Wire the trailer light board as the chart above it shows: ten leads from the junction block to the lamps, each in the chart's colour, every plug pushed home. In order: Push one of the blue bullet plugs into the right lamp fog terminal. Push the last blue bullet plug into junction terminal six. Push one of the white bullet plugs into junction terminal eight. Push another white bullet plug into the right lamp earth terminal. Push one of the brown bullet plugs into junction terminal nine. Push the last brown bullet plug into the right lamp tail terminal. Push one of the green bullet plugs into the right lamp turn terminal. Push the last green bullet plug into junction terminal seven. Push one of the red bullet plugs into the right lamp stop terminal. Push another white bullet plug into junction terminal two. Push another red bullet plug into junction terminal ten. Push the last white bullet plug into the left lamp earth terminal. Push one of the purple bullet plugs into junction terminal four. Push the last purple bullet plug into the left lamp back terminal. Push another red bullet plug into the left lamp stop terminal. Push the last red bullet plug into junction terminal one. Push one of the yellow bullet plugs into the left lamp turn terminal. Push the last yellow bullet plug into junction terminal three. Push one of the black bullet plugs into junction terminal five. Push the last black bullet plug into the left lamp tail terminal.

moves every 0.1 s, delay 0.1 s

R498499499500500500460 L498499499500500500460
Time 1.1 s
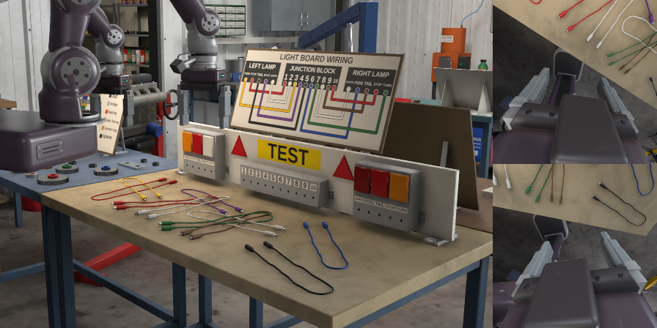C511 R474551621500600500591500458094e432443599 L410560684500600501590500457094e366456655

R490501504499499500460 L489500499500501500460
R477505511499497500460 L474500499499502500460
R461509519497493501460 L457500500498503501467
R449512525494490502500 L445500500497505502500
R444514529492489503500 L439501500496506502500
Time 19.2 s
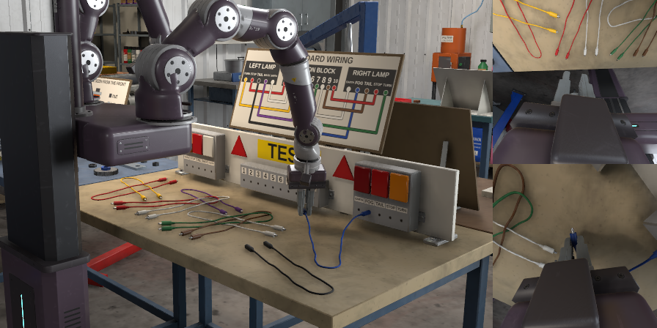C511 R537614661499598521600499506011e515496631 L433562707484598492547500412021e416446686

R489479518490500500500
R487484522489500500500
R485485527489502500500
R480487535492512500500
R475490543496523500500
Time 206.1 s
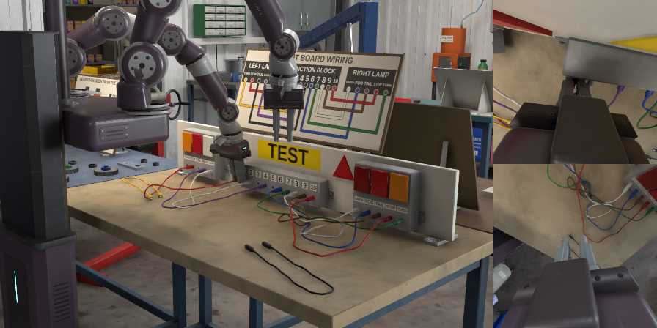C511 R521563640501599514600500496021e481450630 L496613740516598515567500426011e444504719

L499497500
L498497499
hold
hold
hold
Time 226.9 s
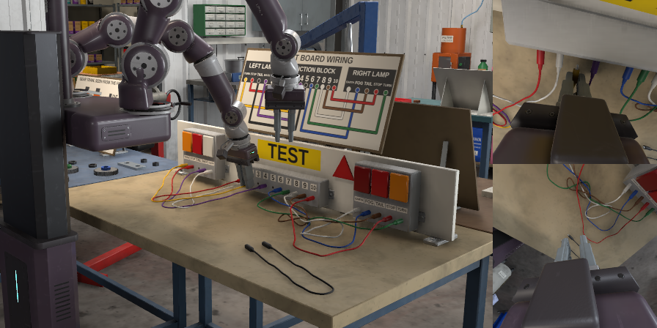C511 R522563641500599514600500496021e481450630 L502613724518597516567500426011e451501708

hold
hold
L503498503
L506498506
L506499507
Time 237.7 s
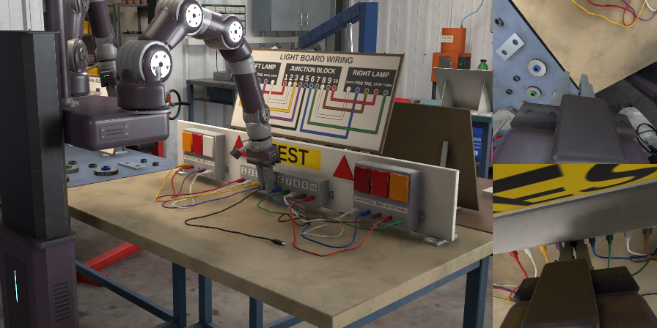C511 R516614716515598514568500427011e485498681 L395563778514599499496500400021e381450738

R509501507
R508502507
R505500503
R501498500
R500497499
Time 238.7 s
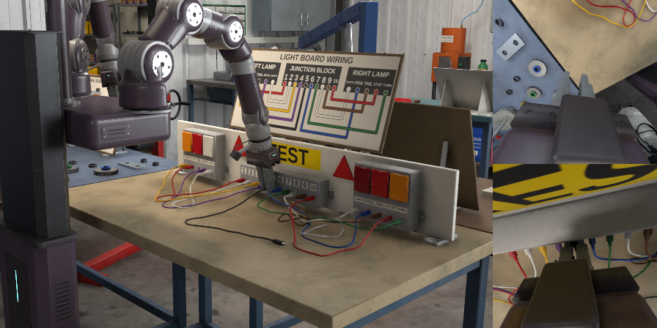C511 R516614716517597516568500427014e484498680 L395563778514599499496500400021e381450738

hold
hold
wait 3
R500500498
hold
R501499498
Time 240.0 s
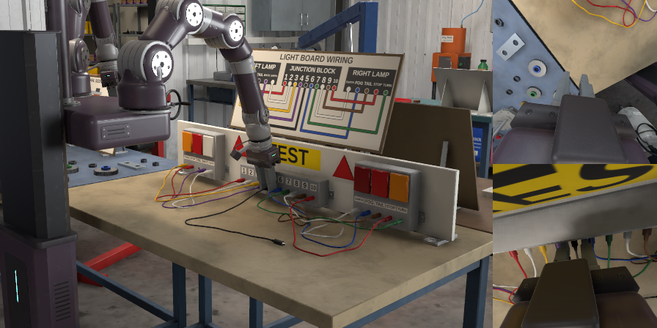C511 R516613716517597516568500427024e484497680 L395563778514599499496500400021e381450738

R495475462
R498482446501500499500
R501490438501501499500
R502497436501503498500
R503501436502513497500
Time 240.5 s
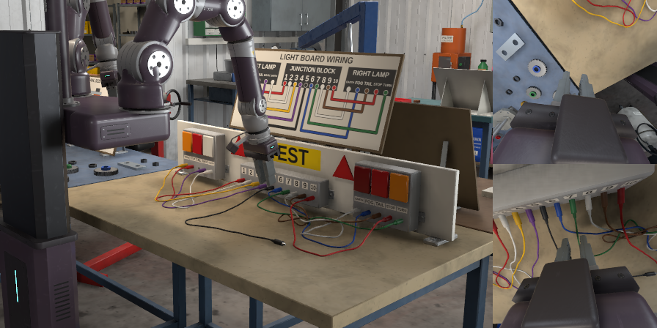C511 R514604692519596518567500426021e485483668 L395563778514599499496500400021e381450738

R504501435502525497500e499498464 Le500500499
R504501436501535496500e502498472
R504501437500542496500e505499481 Le500500499
R503502440500546496500e507500485
R502502442499546496500e510502489 Le500500499
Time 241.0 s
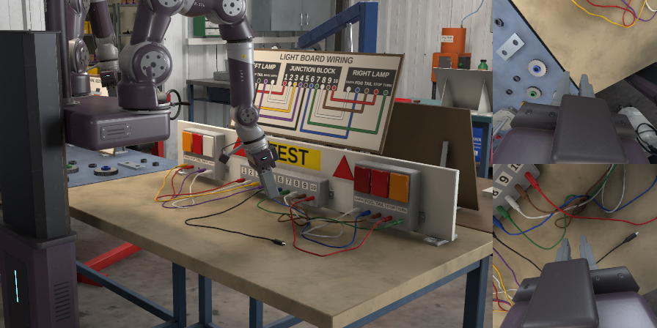C511 R517604661533594507518501402021e486482651 L395563778514599499496500400021e381450738

R502502443498546496500
R502502443498546496500
R504504444497546497500
R503507446497545498500
R504510457498535499500
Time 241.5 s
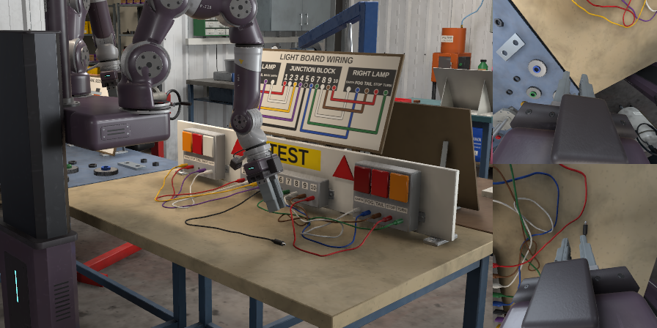C511 R519606632531592477440501420021e492483644 L395563778514599499496500400021e381450738

R504511471498522499500
R502507485498511499500
hold
hold
R498499499500500500500
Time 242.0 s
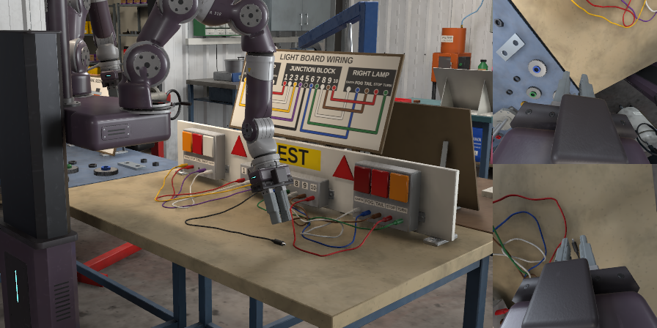C511 R520610622525591467420500440021e499488639 L395563778514599499496500400021e381450738

hold
R499501500
R497506505500497500500
R495511510500493500500
R494514513500492500500
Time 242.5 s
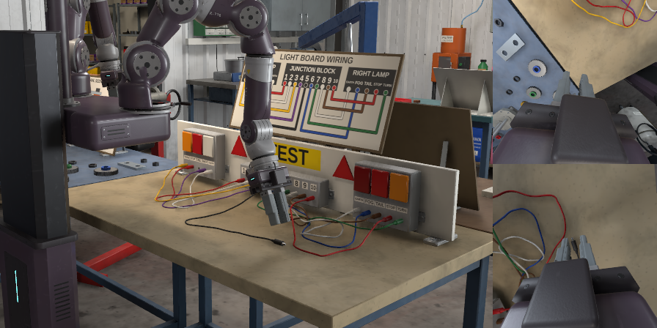C511 R520612623525591468422500438021e499489640 L395563778514599499496500400021e381450738

R493515513500492500500
R496518507501495500500
R498520502
R499518499
R500513499
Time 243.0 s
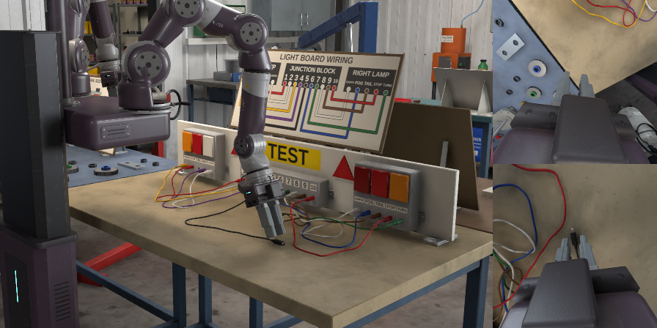C511 R518621628528591470427500431021e499498644 L395563778514599499496500400021e381450738

R500508500
R499504500
hold
R499501499500500500479
hold
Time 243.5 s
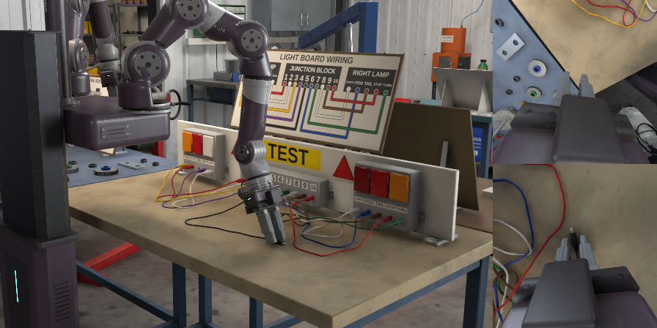C511 R518624628528591470427500431021e500502644 L395563778514599499496500400021e381450738

hold
hold
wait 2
R498487504
R495473512501500501500
R487463526506500505500
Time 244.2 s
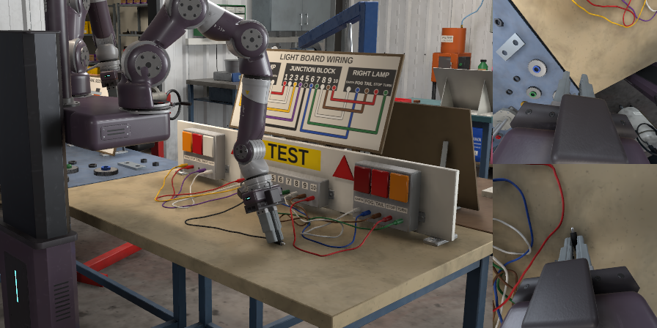C511 R517622628528591471427500431011e499500644 L395563778514599499496500400021e381450738

R480462539511500510500
R474467550516500516500
R472473557520500520500
R472479560522500521500
R471483561521499519500
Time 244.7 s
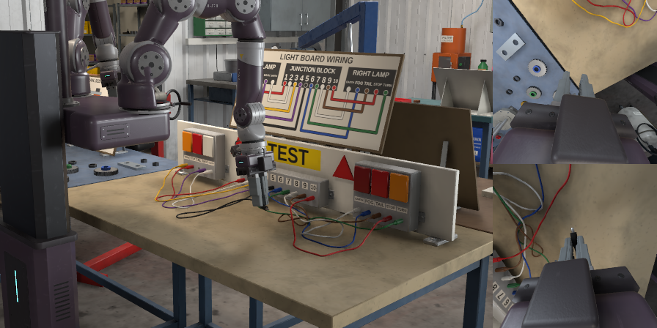C511 R507605650509599490427500431011e495479652 L395563778514599499496500400021e381450738

R470486561517498516500
R470488560513495513500
R470490559508490509500
R471492558505485505500
R472494558503481502500
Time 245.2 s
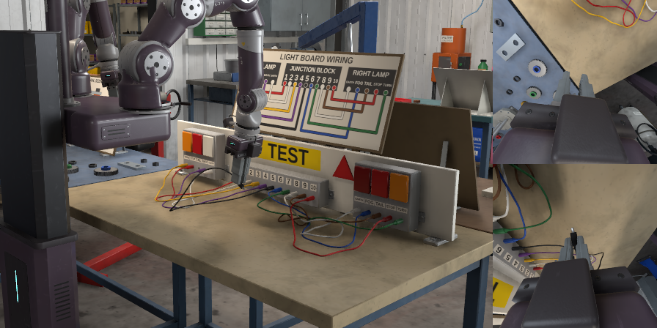C511 R492598681483598514433499426011e492474665 L395563778514599499496500400021e381450738

R472496558502479501500
R472498557501477501500
R473499556501475500500
R473500556501474500500
R472502556501473500500
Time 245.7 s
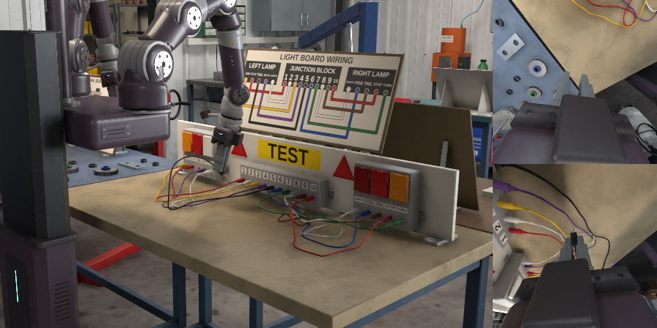C511 R478597711477597507467499406011e478476686 L395563778514599499496500400021e381450738

R473504555501473498500
R473506555501474495500
R473507555502474490500
R473508554504474484500
R474510555508473479500
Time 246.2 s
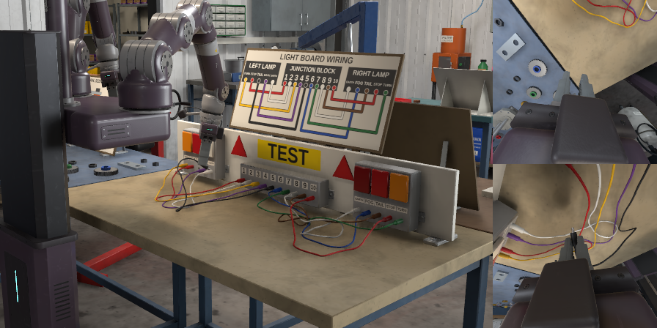C511 R464600741484599496515499401011e462489701 L395563778514599499496500400021e381450738

R475513556511473475500
R479516555515473474500
R482519553517474475500
R489519541514480482500
R496516527510488490500
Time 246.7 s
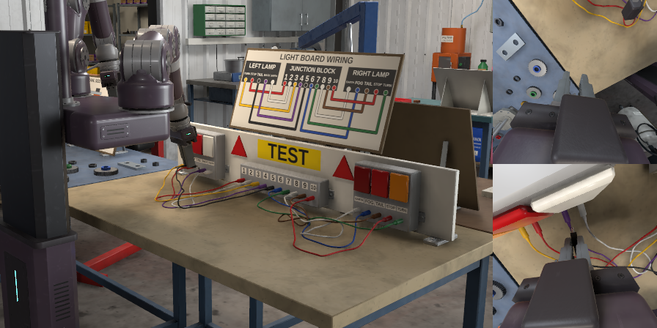C511 R452609770523596516559499419011e440507708 L395563778514599499496500400021e381450738

R500509512505494496500
R501503503
hold
hold
hold
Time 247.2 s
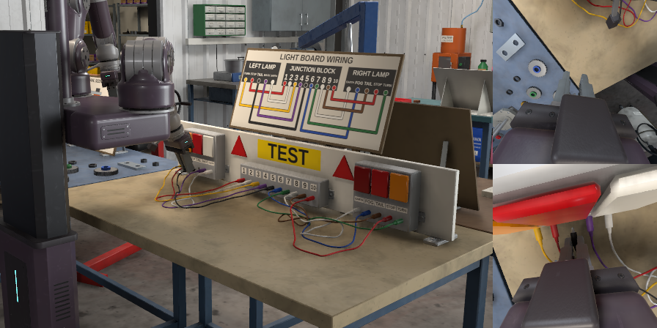C511 R451614777529592527568500426011e437516708 L395563778514599499496500400021e381450738

hold
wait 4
R503498502501500500500
R507497506
R508497506
R507499504
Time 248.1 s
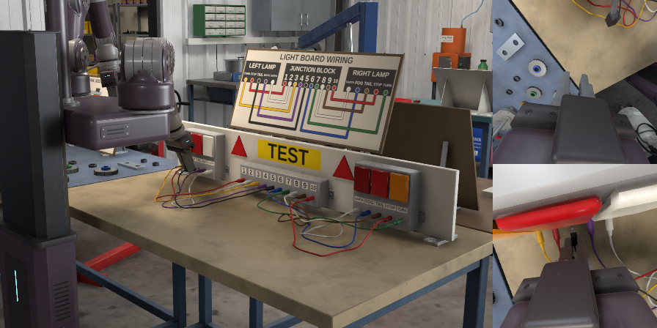C511 R453613778530592527568500426011e438517708 L395563778514599499496500400021e381450738

R506498505
R508498506
R510496508
R511495509
R510498508
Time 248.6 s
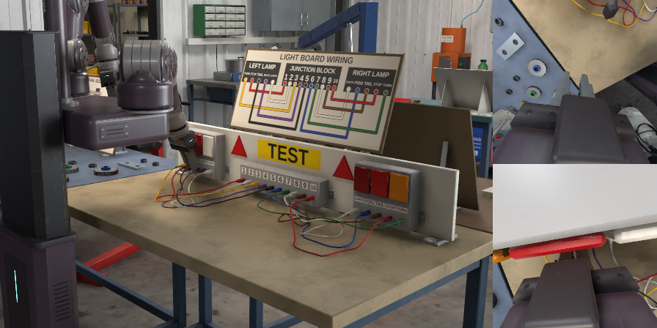C511 R455613781528592526568500427011e440521708 L394563778514599499496500400021e381450738

R510501507
R509503506
R507502505
R504500502
R500498499
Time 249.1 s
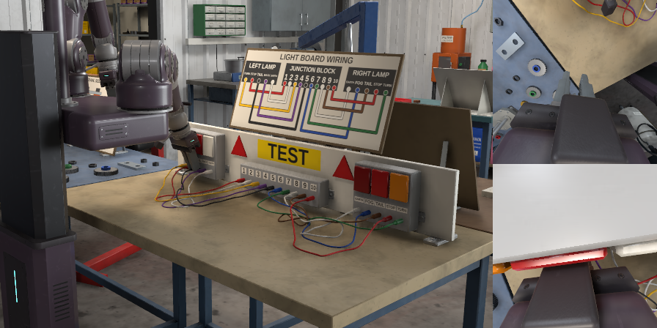C511 R456613781528592526568500427011e441523708 L394563778514599500496500400021e381450738

R499498498
hold
R500498498
hold
R500498498500500499513
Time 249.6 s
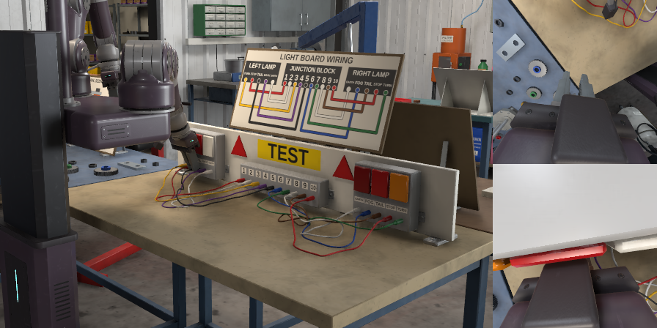C511 R456613781529592527568500427011e440520708 L395563778514599499496500400021e381450738

hold
hold
hold
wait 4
R500498498
R500498497
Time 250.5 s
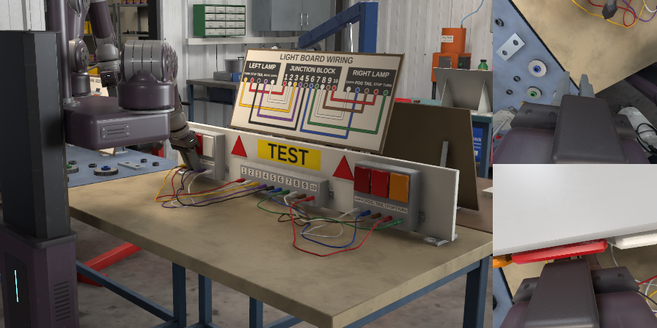C511 R456613781530591527568500427024e440520708 L395563778514599499496500400021e381450738

hold
hold
hold
R500490492500500500497
R500481483500500501500
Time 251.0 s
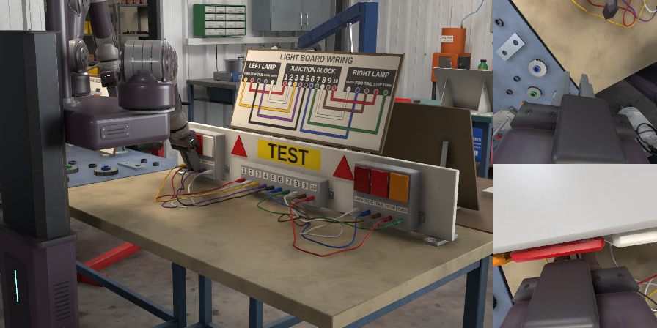C511 R456612780530591527568499427024e440517708 L395563778514599499496500400021e381450738

R504476468498500503500
R510477452495500505500
R516481442492501508500
R520486437490501511500
R524490436488500512500
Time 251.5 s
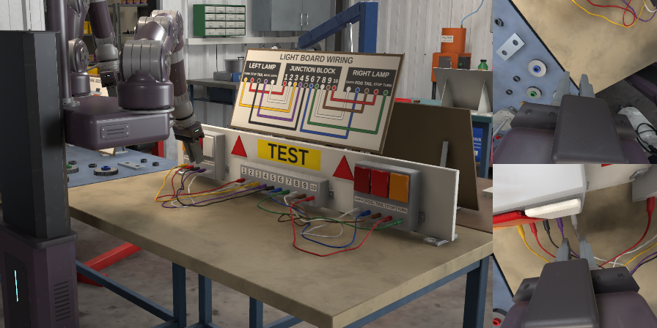C511 R460602760522595521568501427021e444495705 L395563778514599499496500400021e381450738

R526493436488500511500
R527494437489500511500
R529495438490501510500
R532495439492501507500
R534495440495500505500
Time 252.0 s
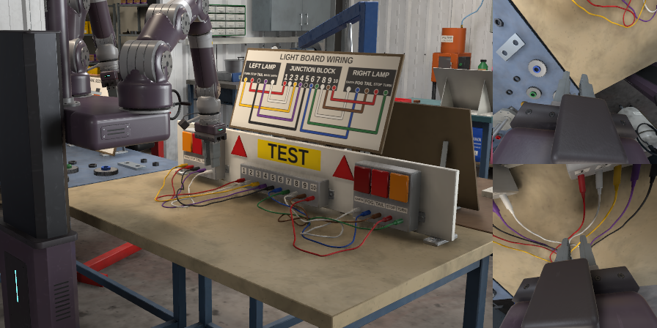C511 R475599728503600504568501426021e462480696 L395563778514599499496500400021e381450738

R535495442
R537495444
R540496445
R542496446
R544495448
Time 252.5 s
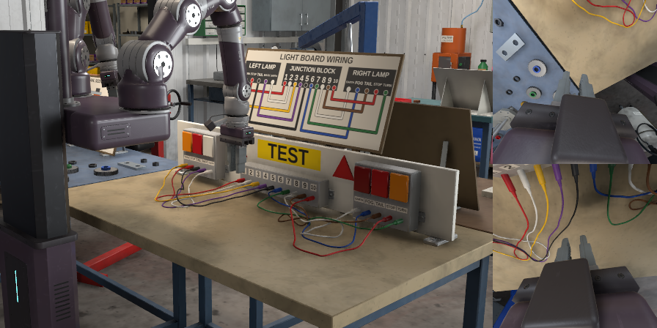C511 R495597699499600501568501427021e480473682 L395563778514599499496500400021e381450738

R545495449
R546495451
R547495452500500498500
R547495455502500495500
R544496459504501493500
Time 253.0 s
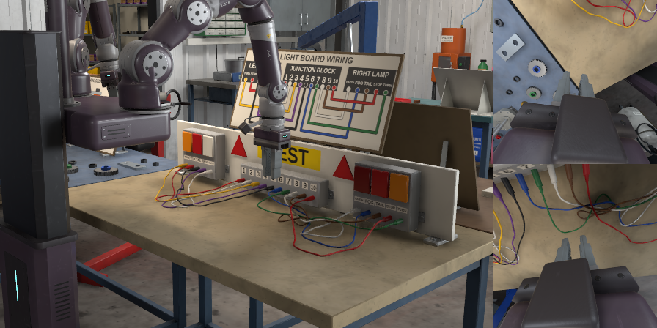C511 R519594674500600503568502427021e496472662 L395563778514599499496500400021e381450738

R536496467505501492500e516499470 Le500500499
R528497474505500492500e511499475
R522498479505500492500 Le500499502
R520498481506500492500
R519497483507500492500
